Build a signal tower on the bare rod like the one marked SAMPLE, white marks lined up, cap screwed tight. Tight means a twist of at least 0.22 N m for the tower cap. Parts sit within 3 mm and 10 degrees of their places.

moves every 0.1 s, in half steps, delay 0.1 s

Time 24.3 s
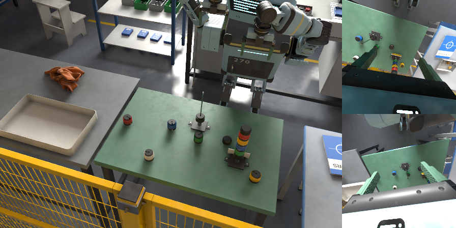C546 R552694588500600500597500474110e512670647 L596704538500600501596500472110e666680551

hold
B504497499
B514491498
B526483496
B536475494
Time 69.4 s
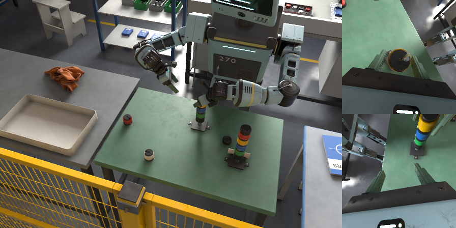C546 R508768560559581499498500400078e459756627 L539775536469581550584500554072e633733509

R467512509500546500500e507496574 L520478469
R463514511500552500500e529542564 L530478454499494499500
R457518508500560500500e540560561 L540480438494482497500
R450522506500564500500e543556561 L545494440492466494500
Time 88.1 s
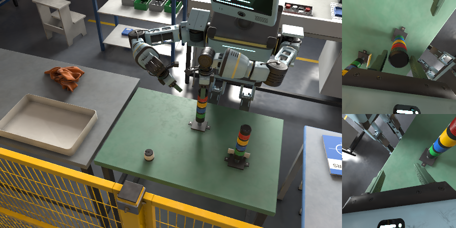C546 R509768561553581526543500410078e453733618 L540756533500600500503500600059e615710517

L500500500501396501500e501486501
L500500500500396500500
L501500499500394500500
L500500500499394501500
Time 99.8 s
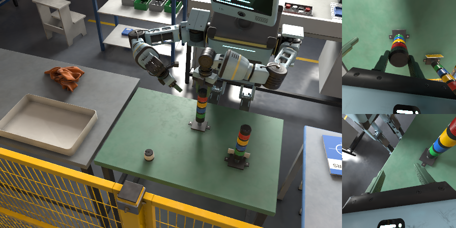C546 R509768561553581526543500410078e453733619 L540756533499600500578501437048e615714516

L500500503499610499500
L500500503499602499500
L501500501499564499500
L501500501499522499500
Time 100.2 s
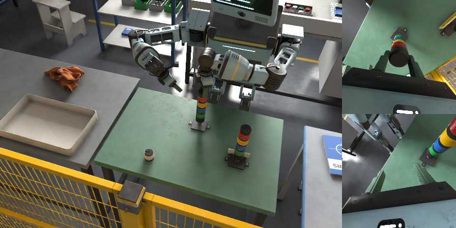C546 R509768561553581526543500410078e453733619 L540756533499600501509501400048e615715516

hold
L501500501499500499500
L501500501499498499511
L501500501499484499500
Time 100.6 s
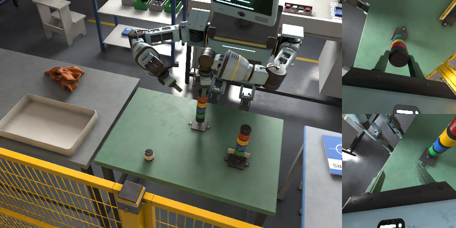C546 R509768561553581526543500410078e453733619 L540756533500600501499501400048e615715516

L501500501499464499500
L500500500500434500500
L499500499500408500500
L499500499499394501500
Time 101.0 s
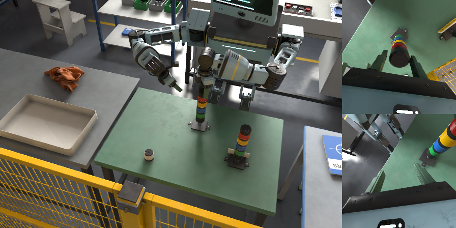C546 R509768561553581525543500410078e453733619 L540757533500600500535500406059e615715517

L500500500499392501500
L500500500500392500500
L500500500500394500500
L500500500500392500500
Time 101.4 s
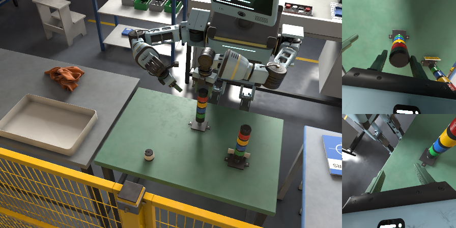C546 R509768561553581526543500410078e453733618 L540757533500600500592500460059e615714517

L500500500500392503500
L500500500500394503500
L500500500500394500500
L500500500500392500500
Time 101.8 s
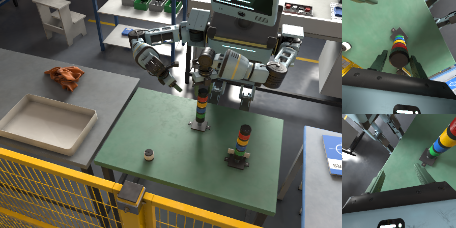C546 R509768561553581526543500410078e453733618 L540757533500600500592500538059e615713517

L500500500500392500500
L500500500500394503500
L500500500499392501495
L501500499500392500500
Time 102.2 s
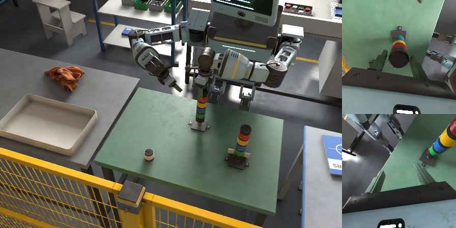C546 R509768561553581526543500410078e453733618 L540757533500600500537500593059e615712517

L500500500500400500500
L500500500500438500500
L500500500500478500500
L500500500
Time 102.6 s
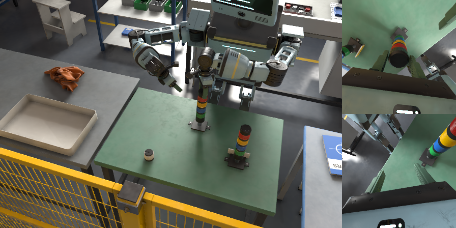C546 R509768561553581526543500410078e453733618 L540757533501600500480500598054e615710517

L500500500500500500480
hold
hold
hold
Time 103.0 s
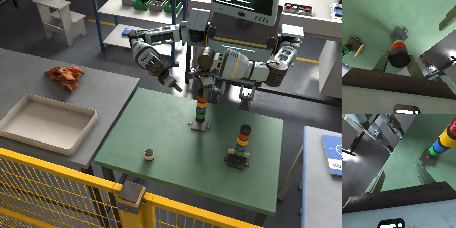C546 R509768561553581526543500410078e453733618 L540757533501600500479500598049e615710517

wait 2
L499500501500542500500
L499500501500584500500
L500500500500598500500
L500500500500600500500
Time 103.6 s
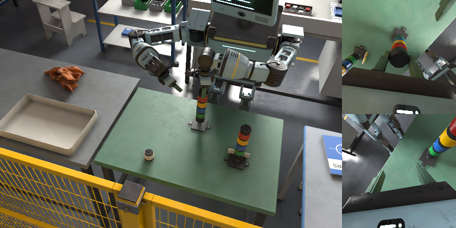C546 R509768561553581526543500410078e453733618 L540757533500600500509500600048e615711517

L500500500501600499500
L500500500501600499500
L500500500501600499500
L500500500501600499500
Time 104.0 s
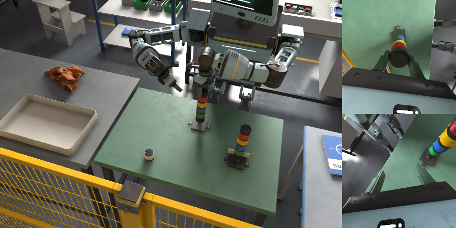C546 R509768561553581525543500410078e453733619 L540757533500600500575501566048e615713517

L500500500500600497500
L500500500500600497500
L499500499500602497500
L499500499500600497500
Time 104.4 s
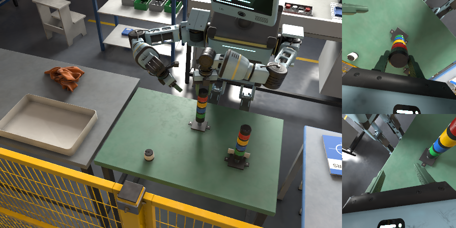C546 R509768561553581525543500410078e453733618 L541757533499600500600501498048e616714516

L499500499500600497500
L497500500500600497500
L497500500497600497500
L497500500499598499500
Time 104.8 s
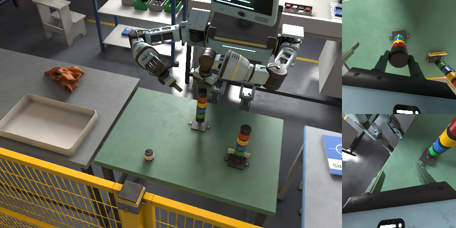C546 R509768561553581525543500410078e453733618 L541757533499600501572501431049e615715516

L500500500500488500500
hold
hold
hold
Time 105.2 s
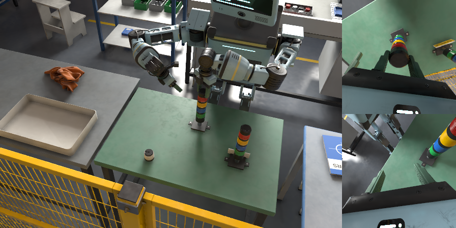C546 R509768561553581525543500410078e453733619 L541757533500600501561501421048e615715516

hold
L500500500500514500500
L500500500499530499500
L500500500499526499500
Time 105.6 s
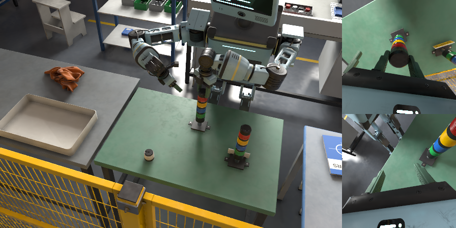C546 R509768561553581526543500410078e453733619 L541757533500600501559501419048e615715516

hold
hold
L500500500499502499529
hold
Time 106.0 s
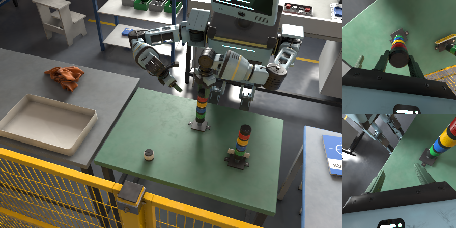C546 R509768561553581526543500410078e453733618 L541757533500600501551501414048e615715516

hold
L500500500500502500500
L500496500
L500476500e503468503
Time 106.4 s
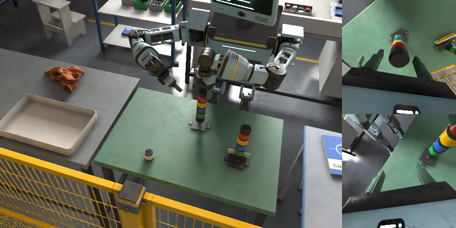C546 R509768561553581525543500410078e453733618 L541757533500600500550500413077e615715516

L504450501e507450504
L527432513e521446499
L553428529e544434494
L576440541e562440487
